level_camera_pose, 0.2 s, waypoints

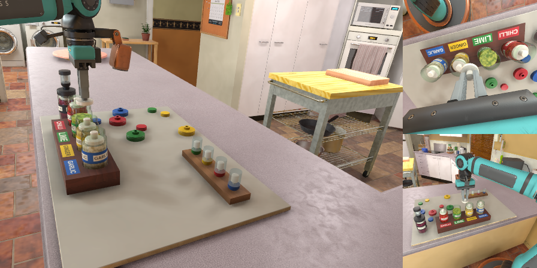R -285 234 748, 1 100 0, -48 1 88, 15. Camera 432, 4 40 92, 100 -9 0
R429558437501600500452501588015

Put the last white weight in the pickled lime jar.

R422561448500600500452500588001
